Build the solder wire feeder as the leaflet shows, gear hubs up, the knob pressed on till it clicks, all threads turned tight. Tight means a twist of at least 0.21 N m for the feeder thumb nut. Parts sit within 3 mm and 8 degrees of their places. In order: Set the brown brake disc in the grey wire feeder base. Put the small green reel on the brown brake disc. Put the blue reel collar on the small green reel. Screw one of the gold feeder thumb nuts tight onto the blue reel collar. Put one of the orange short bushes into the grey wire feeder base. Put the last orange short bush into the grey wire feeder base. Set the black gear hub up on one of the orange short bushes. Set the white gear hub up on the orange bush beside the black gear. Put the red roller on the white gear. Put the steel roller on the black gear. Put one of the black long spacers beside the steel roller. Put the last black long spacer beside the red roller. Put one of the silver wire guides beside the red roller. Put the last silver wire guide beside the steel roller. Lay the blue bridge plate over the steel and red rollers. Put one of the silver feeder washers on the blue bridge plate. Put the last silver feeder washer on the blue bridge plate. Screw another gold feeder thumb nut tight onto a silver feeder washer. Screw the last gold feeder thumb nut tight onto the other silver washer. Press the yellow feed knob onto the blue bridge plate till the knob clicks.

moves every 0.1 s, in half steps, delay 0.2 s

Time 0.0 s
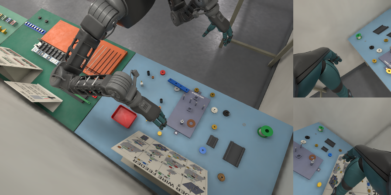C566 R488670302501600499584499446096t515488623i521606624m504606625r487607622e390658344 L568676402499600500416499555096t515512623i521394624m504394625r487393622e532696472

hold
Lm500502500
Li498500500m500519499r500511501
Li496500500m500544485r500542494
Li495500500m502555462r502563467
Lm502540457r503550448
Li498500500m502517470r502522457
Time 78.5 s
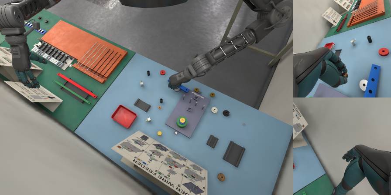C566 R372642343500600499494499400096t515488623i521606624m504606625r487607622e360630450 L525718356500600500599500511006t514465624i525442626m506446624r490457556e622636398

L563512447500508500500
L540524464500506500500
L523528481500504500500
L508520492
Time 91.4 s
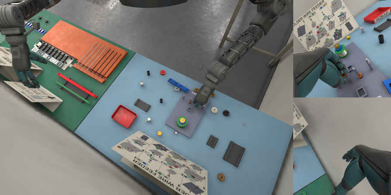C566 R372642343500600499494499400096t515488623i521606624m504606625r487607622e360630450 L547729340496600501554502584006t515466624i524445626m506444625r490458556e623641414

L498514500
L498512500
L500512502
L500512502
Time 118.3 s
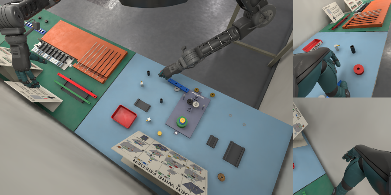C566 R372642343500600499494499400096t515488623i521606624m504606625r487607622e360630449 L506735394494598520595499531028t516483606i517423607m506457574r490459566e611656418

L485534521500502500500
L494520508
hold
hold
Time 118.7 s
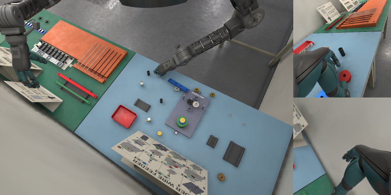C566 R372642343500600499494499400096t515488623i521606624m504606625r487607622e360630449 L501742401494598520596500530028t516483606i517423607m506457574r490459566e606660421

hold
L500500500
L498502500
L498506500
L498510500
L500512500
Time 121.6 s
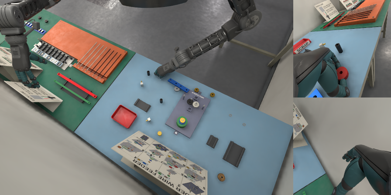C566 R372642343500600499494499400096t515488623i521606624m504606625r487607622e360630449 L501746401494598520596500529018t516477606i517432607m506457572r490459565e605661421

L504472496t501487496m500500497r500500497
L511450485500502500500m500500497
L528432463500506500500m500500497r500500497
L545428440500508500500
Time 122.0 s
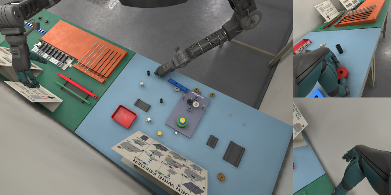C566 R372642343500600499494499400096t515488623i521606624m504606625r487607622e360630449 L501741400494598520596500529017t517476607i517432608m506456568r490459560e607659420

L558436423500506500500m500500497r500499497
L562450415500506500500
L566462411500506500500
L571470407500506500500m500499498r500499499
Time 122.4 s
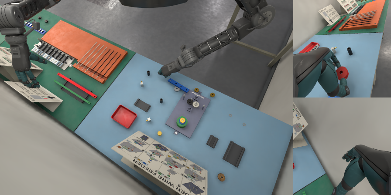C566 R372642343500600499494499400096t515488623i521606624m504606625r487607622e360630449 L510730388495598520597500525017t517476607i517432608m506456565r490459557e616649410

L573476407502506500500
L571480407502508500500
L571486407500508500500
L571490405500506500500
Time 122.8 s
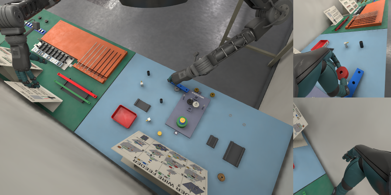C566 R372642343500600499494499400096t515488623i521606624m504606625r487607622e360630449 L524724369496598521598500521017t517476607i517432608m506455563r490458556e621640403

L571498407500506500500
L566506411500506500500
L558522425500506500500
L545534442
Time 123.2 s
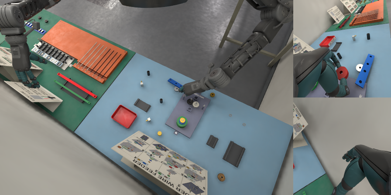C566 R372642343500600499494499400096t515488623i521606624m504606625r487607622e360630449 L539723350497598521599500516017t517476607i517432608m506455563r490458556e621638398

L526540465500504500500
L513534485
L504520496
L502508500500500498500
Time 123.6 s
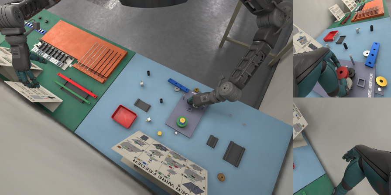C566 R372642343500600499494499400096t515488623i521606624m504606625r487607622e360630449 L546729340497598521599501513017t517476607i517432608m506455563r490458556e617642395

hold
hold
hold
L500502500
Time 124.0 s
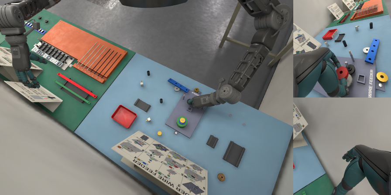C566 R372642343500600499494499400096t515488623i521606624m504606625r487607622e360630449 L547731340497598521599500512017t517476607i517432608m506455563r490458556e616642395

L502504498498500498500
L502508498
L500510500498500498500
L500512500
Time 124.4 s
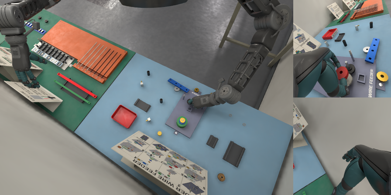C566 R372642343500600499494499400096t515488623i521606624m504606625r487607622e360630449 L547732339498598520599499512017t517476607i517432608m506455563r490458556e616643395

L500514500
L500514500
L500512500
L500512500
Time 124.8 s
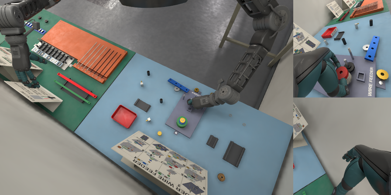C566 R372642343500600499494499400096t515488623i521606624m504606625r487607622e360630449 L547734339499598520599499512017t517476607i517432608m506455563r490458556e615644394

L500512500
L500512500
L500510500
L500512500
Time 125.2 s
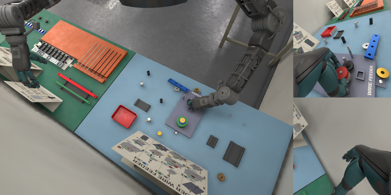C566 R372642343500600499494499400096t515488623i521606624m504606625r487607622e360630449 L547737339499598520599499512017t517476607i517432608m506455563r490458556e614645394

L500510500
hold
L500500502
hold
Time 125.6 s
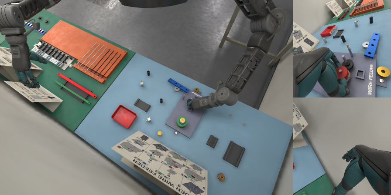C566 R372642343500600499494499400096t515488623i521606624m504606625r487607622e360630449 L547738339499598520599499512017t517476607i517432607m506455563r490458556e613646394

hold
L500500500
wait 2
L500498500t500493498i501508498
Lt500499500i500501500
Lt500502500i500498500
L500496500t500505501i500496500
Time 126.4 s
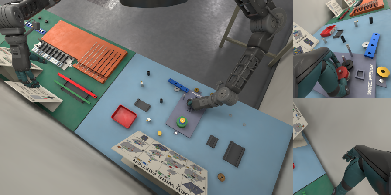C566 R372642343500600499494499400096t515488623i521606624m504606625r487607622e360630449 L547738339499598520599499512017t517476607i517432608m506455563r490458556e614646394

L500476500t498509501i499490499m500501502r500501502
L500454500500500498500t499513510i498482513m500501506r500501505
L496434502499500488500t499514515i499487516m500502507r500502506
L490426508497502476500m500501507r500501506
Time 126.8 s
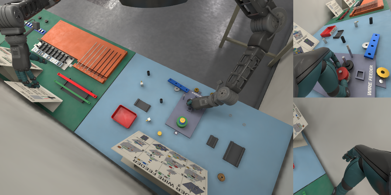C566 R372642343500600499494499400096t515488623i521606624m504606625r487607622e360630449 L547735339499598520599499512028t516483609i516424609m506456564r490458557e616643395

L477426521498504468500t499505506i500497504m500500505r500501505
L468434534498504466500m500499504
L458452550498504464500
L451468558498504464500
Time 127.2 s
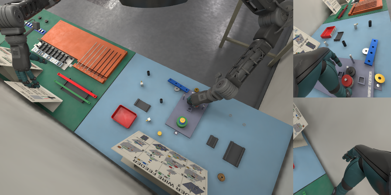C566 R372642343500600499494499400096t515488623i521606624m504606625r487607622e360630450 L545721342516597518598482511046t515496623i515411624m506457572r490460565e619637393

L445484563498502464500
L443494563496502464500
L443506565496504464500
L445512563496504464500
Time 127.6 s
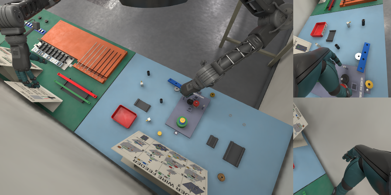C566 R372642343500600499494499400096t515488623i521606624m504606625r487607622e360630449 L535714355543589514589455509047t515496623i515410624m506457574r490460566e614641388

L451522558496504466500
L460532548498502468500
L472538533497502474500
L485536517499502482500
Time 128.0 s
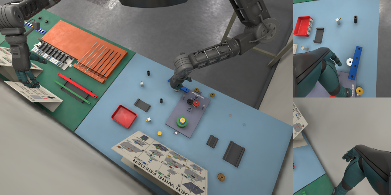C566 R372642343500600499494499400096t515488623i521606624m504606625r487607622e360630449 L527717366561578510578438509047t515496623i515410624m506457574r490460566e600652383

L496522506498502490500
hold
hold
hold
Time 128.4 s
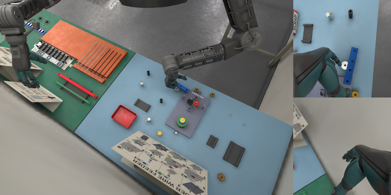C566 R372642343500600499494499400096t515488623i521606624m504606625r487607622e360630449 L524722369570571509570429509047t515496623i515410624m506457574r490460566e594655382

L502502500
L502506500
L504510500
L504512500
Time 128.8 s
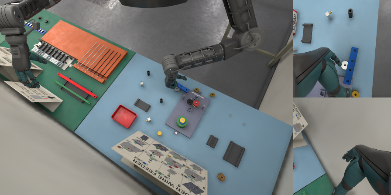C566 R372642343500600499494499400096t515488623i521606624m504606625r487607622e360630449 L524723369570571509570429509047t515496623i515410624m506457574r490460566e594655383

L506512500
L506512502
L506512502
L504512502
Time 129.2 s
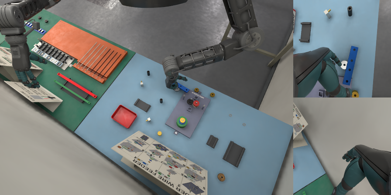C566 R372642343500600499494499400096t515488623i521606624m504606625r487607622e360630449 L525725369570571509570429509047t515496623i515410624m506457574r490460566e595655383

L504512500
L504512500
L504512500
L504512500
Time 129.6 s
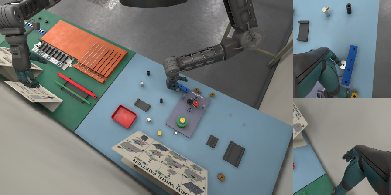C566 R372642343500600499494499400096t515488623i521606624m504606625r487607622e360630449 L526728369570571509570429509047t515496623i515410624m506457574r490460566e595656384

L506510500
L506510500
L506510500
L504512500
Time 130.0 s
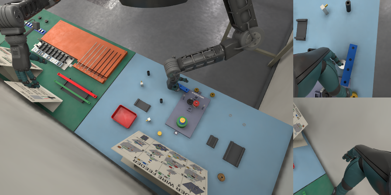C566 R372642343500600499494499400096t515488623i521606624m504606625r487607622e360630449 L527730369570571509570429509047t515496623i515410624m506457574r490460566e595656385

L506512500
L504512500
L502512500
L500512500
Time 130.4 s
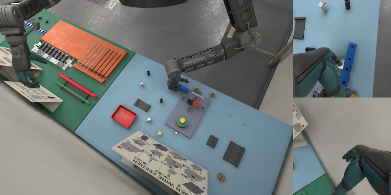C566 R372642343500600499494499400096t515488623i521606624m504606625r487607622e360630449 L528732369570571509570429509047t515496623i515410624m506457574r490460566e596656385

L500500500i500499500
hold
Li500496500
hold
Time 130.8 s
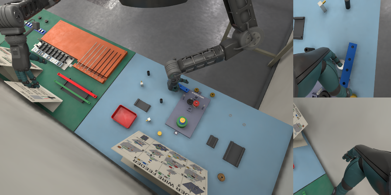C566 R372642343500600499494499400096t515488623i521606624m504606625r487607622e360630450 L528733369570571509570430509046t515496623i515412624m506457574r490460566e596656385

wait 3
L498502500i499498499
L485502489
L471502477
L460500468i500496500
L461498470
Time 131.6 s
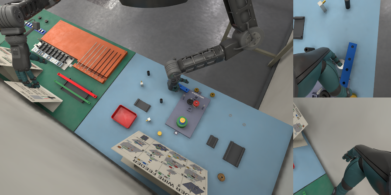C566 R372642343500600499494499400096t515488623i521606624m504606625r487607622e360630449 L527733368570571509570429509046t515496623i515413624m506457574r490460566e593657384

L477492483i500499500
L492484494i500501500
L500476500i500502500
L500474500
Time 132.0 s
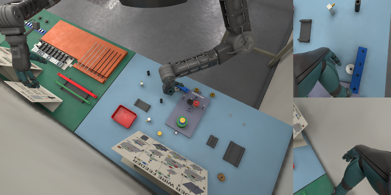C566 R372642343500600499494499400096t515488623i521606624m504606625r487607622e360630449 L520732363570571509570429509048t515496623i515409624m506457574r490460566e588658381

L500482500
hold
hold
hold
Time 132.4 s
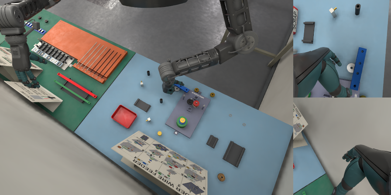C566 R372642343500600499494499400096t515488623i521606624m504606625r487607622e360630449 L520728363570571508570430509047t515496623i515411624m506457574r490460566e589657381

L508500504500496508500
L516500509497492516500
L527504515497488524500
L529508519495486528500
